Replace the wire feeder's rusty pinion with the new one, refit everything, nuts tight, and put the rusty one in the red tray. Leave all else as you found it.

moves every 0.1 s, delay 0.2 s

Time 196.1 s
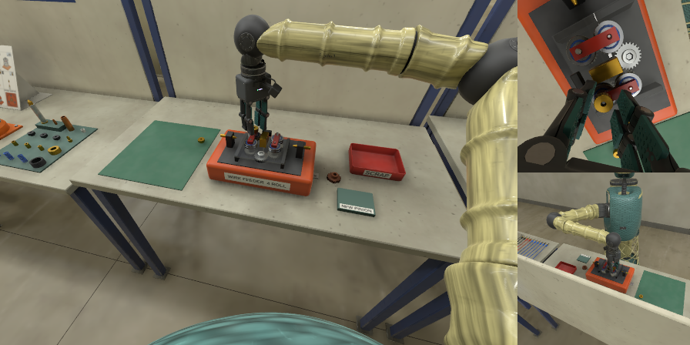C545 R496594398500600500423500436029e609542354 E493544

hold
hold
R499500499500522500490
R500500499500543500500
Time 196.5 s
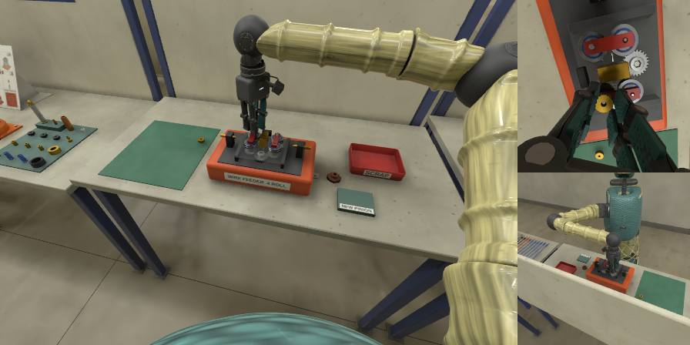C545 R496594398500600500434500425022e608543354 E493544

R500500499500551500500
R500500499500551500500
R499500499500551500500e500491497
R499500499500551500500
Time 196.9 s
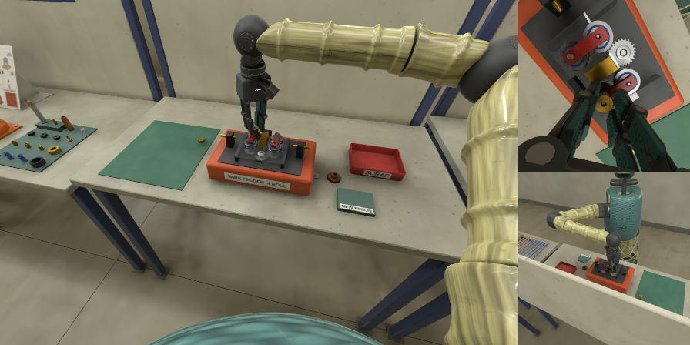C545 R497594398500600500406500465021e608539353 E493544

R499500499500552500500
R499500499501552500500
R500500499501551500500
R500500499500551500500e498490497
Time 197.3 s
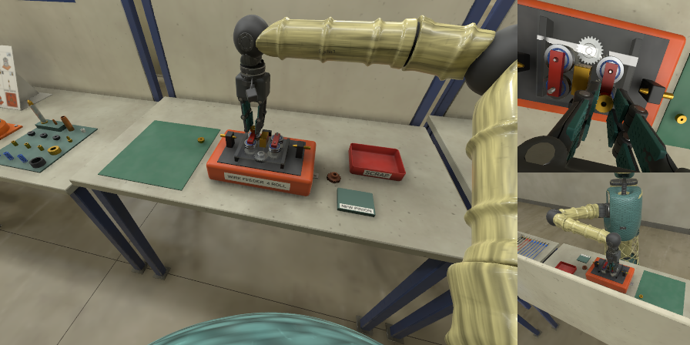C545 R496595398500600499408500540021e607535352 E493544

R500500499500551500500
R499500499500551500500
R499500499500551500500
R499500499500551500500
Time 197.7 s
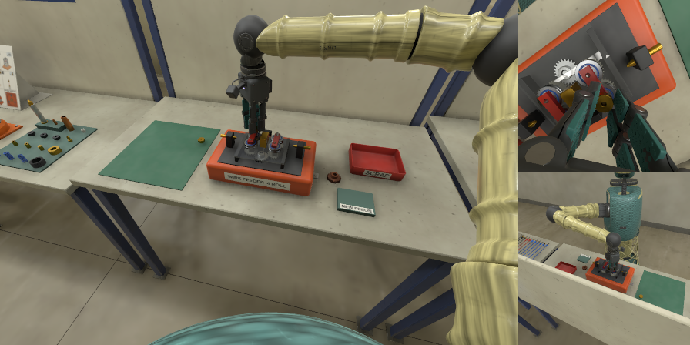C545 R496595398500600500461500592021e607530350 E493544

R500500499501551500500
R500500499501549500500e497487495
R500499499500543500500
R499499499500536500500
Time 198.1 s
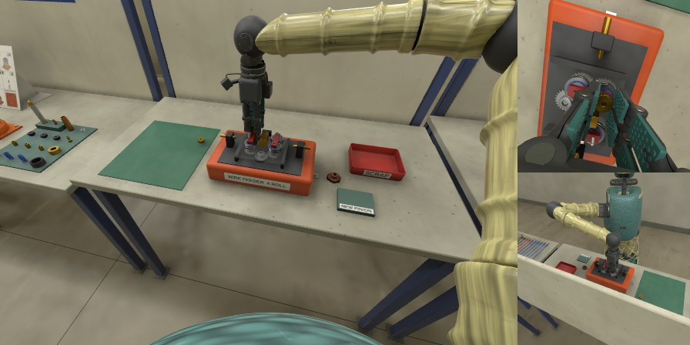C545 R496595398500600500536500593021e605523348 E493544

R499499499500533500500
R499499499500533500500
R499499499500533500500
R499499499500531500500
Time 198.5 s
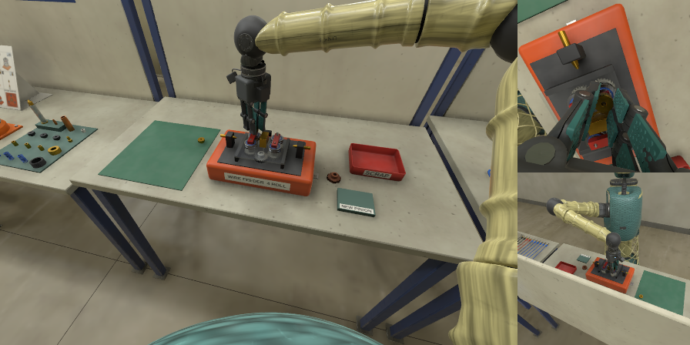C545 R496595398500600500581500559021e604518346 E493544

R500499499500523500500
R500499499500516500500
R500500500500497500500
hold
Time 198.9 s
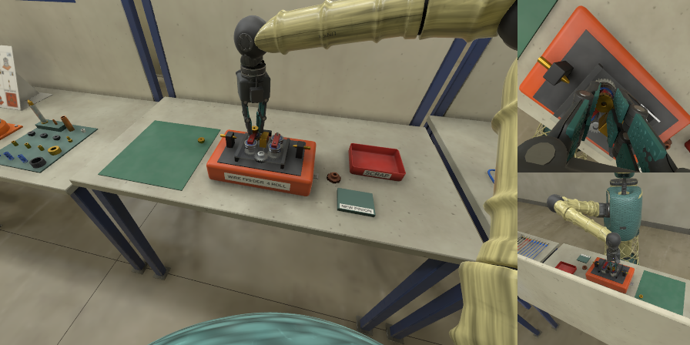C545 R497595398500600500598500520021e602514344 E493544

hold
hold
hold
R499500500500499500511
hold
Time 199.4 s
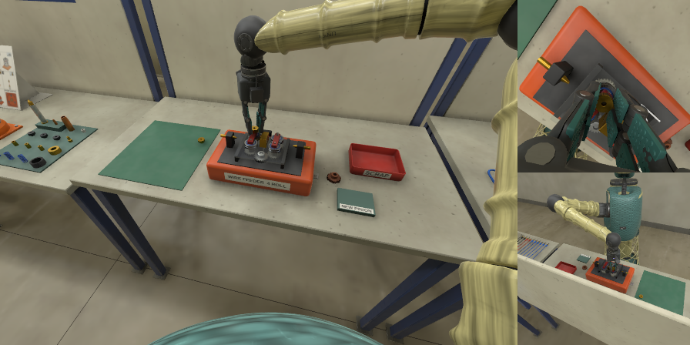C545 R497595398500600500598500522021e602514345 E493544

hold
hold
R500498499
R500493499
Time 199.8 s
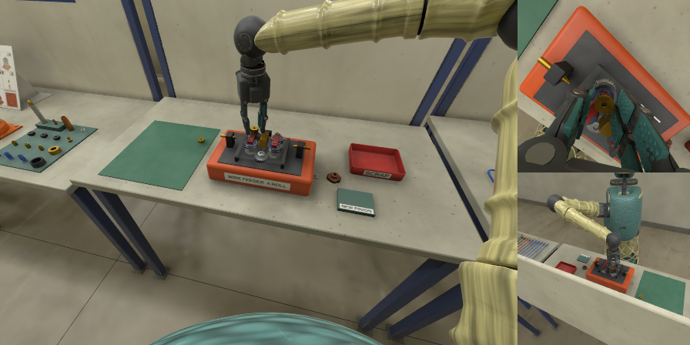C545 R496595398500600500597500523032e602514345 E493544

R497488501500497500500
R487486507500486500500
R474488513500475500514
R463493519500470500500
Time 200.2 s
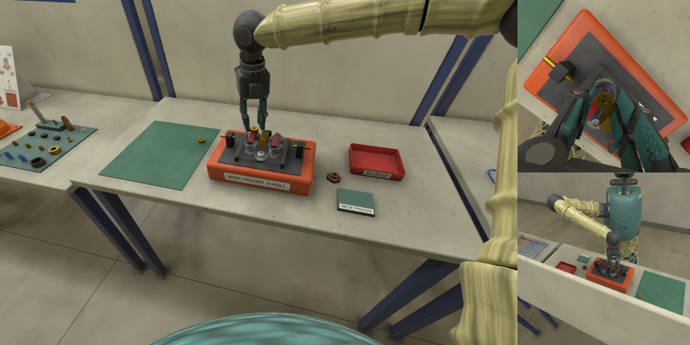C545 R495591398500600500596500527032e602513344 E493544

R458498522500470500500
R456501523500470500500
R457505523501469500500
R458512522501469500500
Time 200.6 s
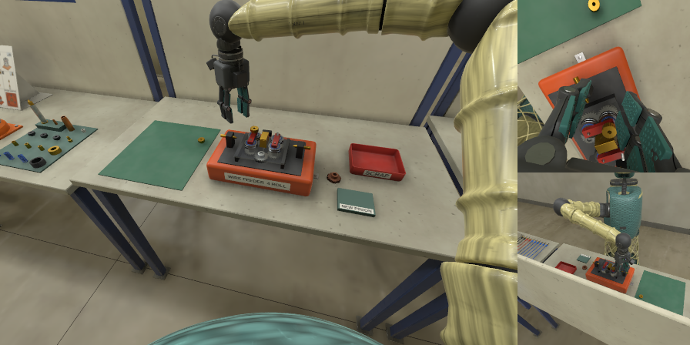C545 R480589407500600499576501565046e589516351 E493544

R461520521501470500500
R463527519501470500500
R466531518501469500500
R467533517501469501500
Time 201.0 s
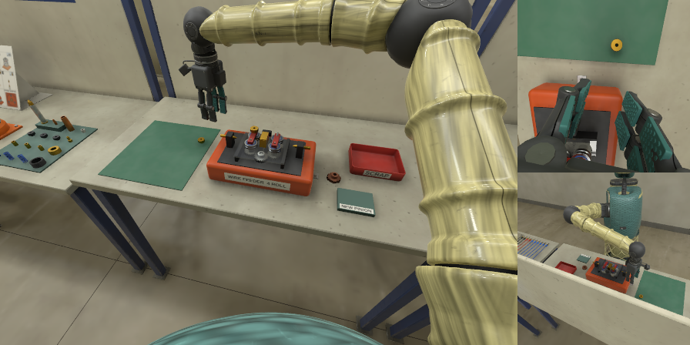C545 R462595416500600499538500592046e570525359 E493544

R469533516501469501500
R476532513501469500500
R484529509501470500500
R492521504500470501500
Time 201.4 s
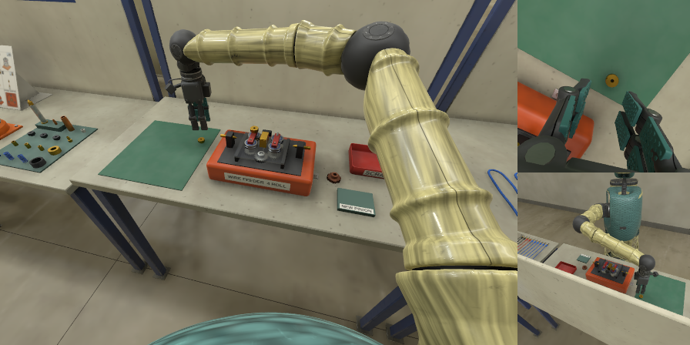C545 R448609423500600499493501600046e555537365 E493544

R498513501500472501500
R500506500501483500500
hold
hold
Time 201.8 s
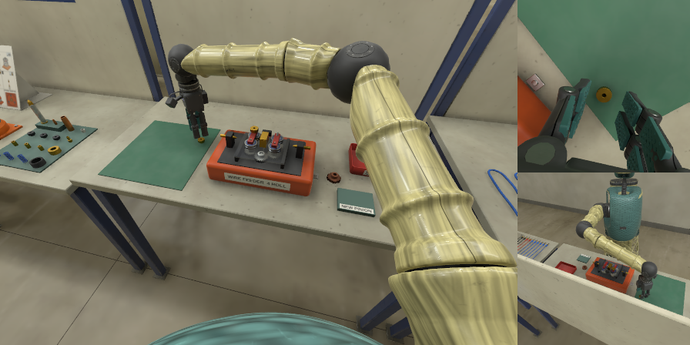C545 R445617424500600499453501588046e550546367 E493544

hold
hold
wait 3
R501505500500500500491
R501511501
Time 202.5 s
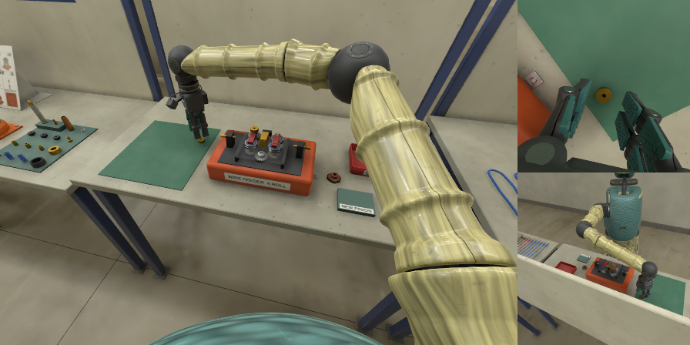C545 R445617425500600500451500587046e550546367 E493544

R501516501
R500517500
R500514500
R500509500
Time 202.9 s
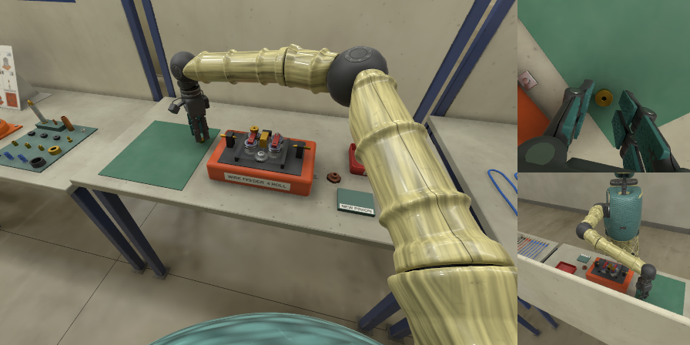C545 R446622425500600500451500587037e550548367 E493544

R500505500
R499502499500500500478
hold
R500500500
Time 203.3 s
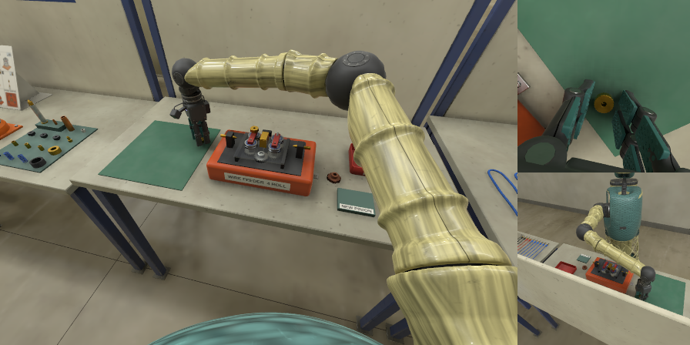C545 R446626425500600500451500587037e550550368 E493544

hold
R500498500
R500490500
R500480499500498500500
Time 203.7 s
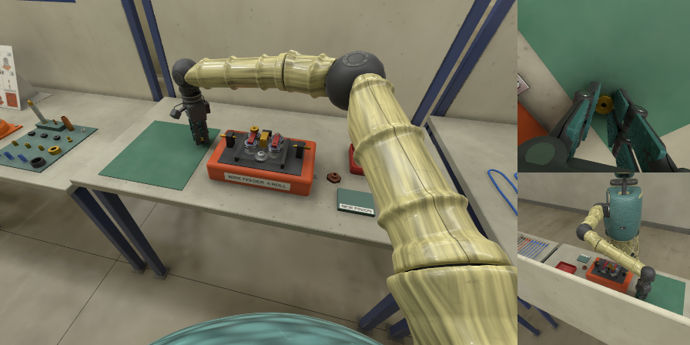C545 R446626425500600500451500587021e550550368 E493544

R504471498500489500490
R509466496500479500500
R519464491500474500500
R528462487499473500500
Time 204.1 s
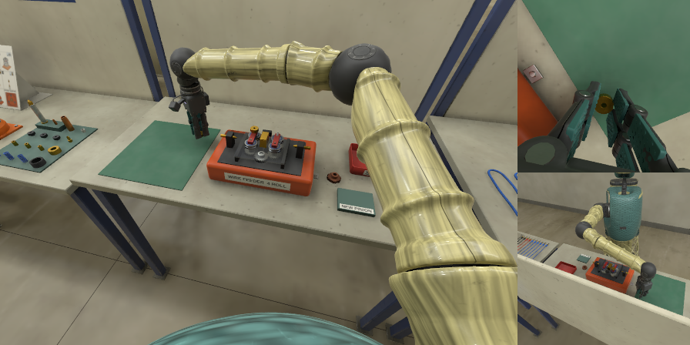C545 R447617424500600500442500581021e552547367 E493544

R532460485499472500500
R534462485499472500500
R536465484499473499500
R539470482499473499500
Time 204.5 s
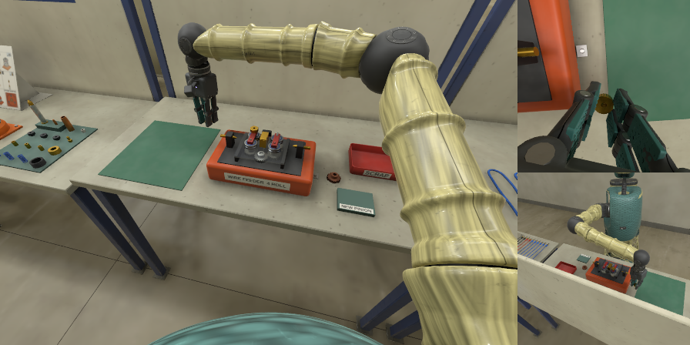C545 R458600419499600501414499551021e564540365 E493544

R542479480499473499500
R546489479499473500500
R548495479499473500500
R549499478499473499500
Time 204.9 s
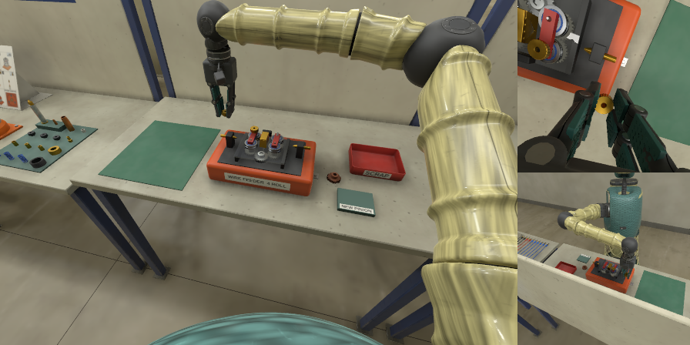C545 R476589411500600501401500513021e583535361 E493544

R548501478499473499500e548511485
R547501478499473499500e548513483
R547501479499472499500
R543502480499472499500
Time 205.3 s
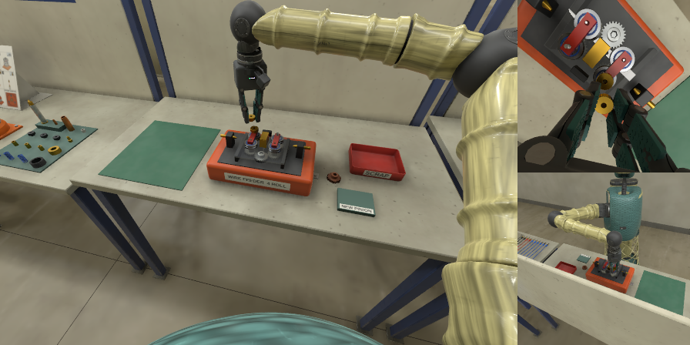C545 R499589401500600501405500468021e610539353 E493544

R532505485499473500500
R520508490499475500500
R509508495499484499500
R502504499
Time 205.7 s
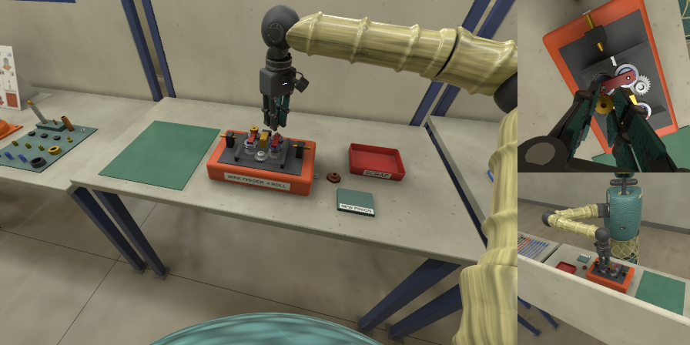C545 R513590395499600500423500436021e622542347 E493544

R499501500
hold
hold
hold
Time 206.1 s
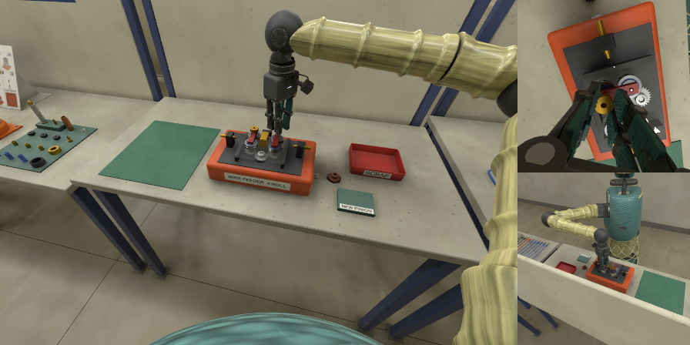C545 R514592394500600500429500429021e624544346 E493544

R499501499
R499501498
R500503499
R500504500
R500504500
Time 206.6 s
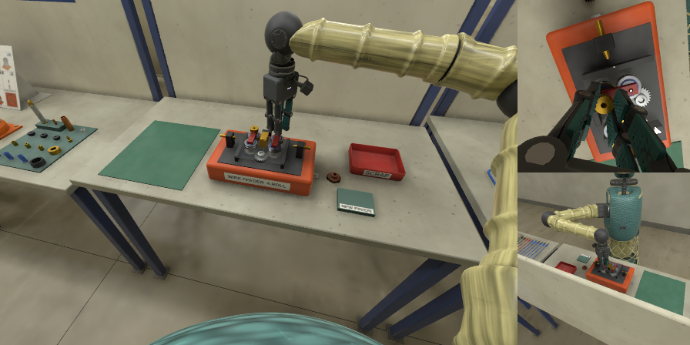C545 R514592394500600500429500430021e624544346 E493544

R500504500
R500504500
R500504500
R500502500
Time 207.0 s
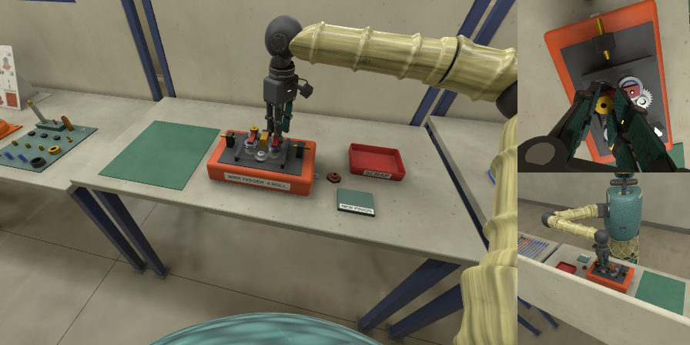C545 R514594394500600500429500430021e624545346 E493544

hold
hold
R500502500500522500500
R500502500500544500500e501496498
R500502500500552500500
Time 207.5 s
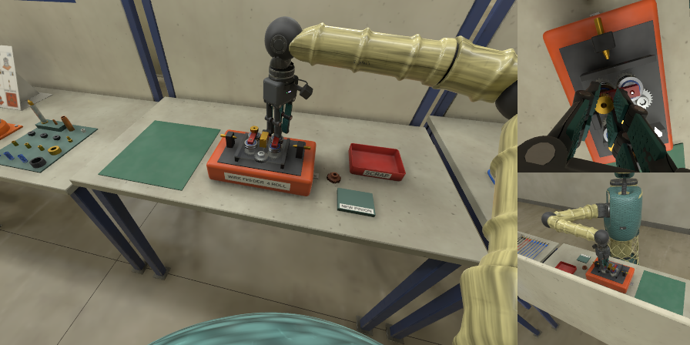C545 R514595394500600500426500432021e624545346 E493544

R500502500500553500500
R500502500500554500500
R500502500500553500500e500493498
R500502500500553500500
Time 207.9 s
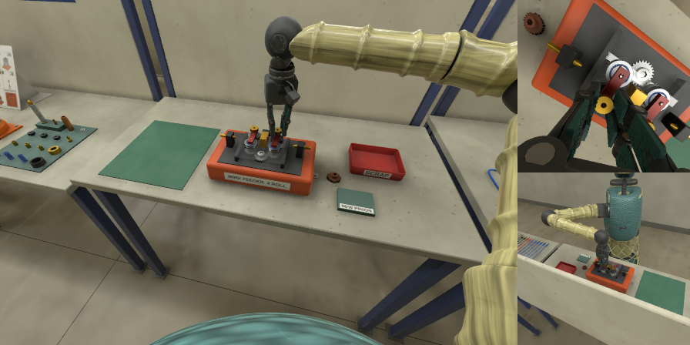C545 R514594394500600500400500503021e624541345 E493544

R501502500500553500500
R501502500500553500500
R501502500500554500500e499491497
R501502500500554500500
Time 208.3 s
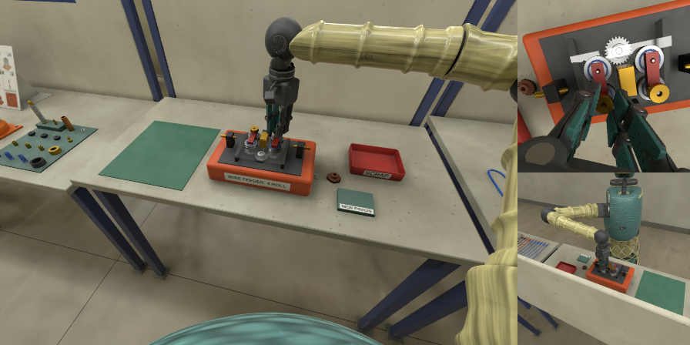C545 R514595394500600500431500573021e624538344 E493544

R500502500500554500500
R500502500500553500500
R501502500500553500500e498490497
R501502500500554500500
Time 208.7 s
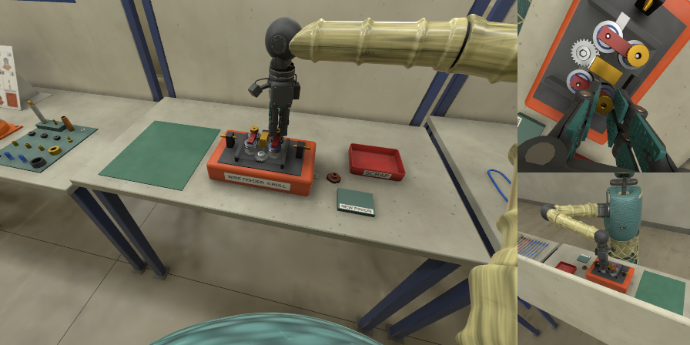C545 R514595394499600500504500600021e623533343 E493544

R501502500500554500500
R501502500500553499500
R500501500500553499500e496488496
R500501500500553500500
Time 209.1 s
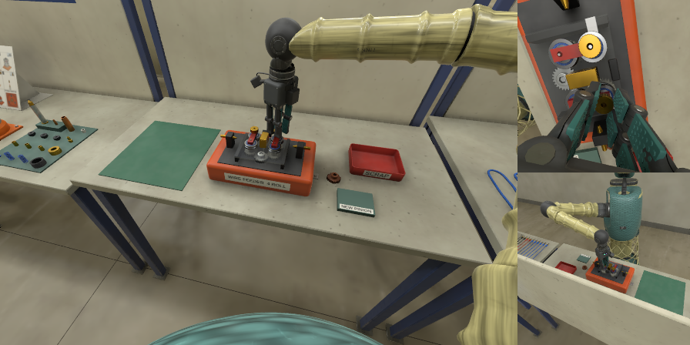C545 R514595394499600500574500567021e622528341 E493544

R501501500500553500500
R501501500500554500500
R500501500500554500500
R500501500500553500500
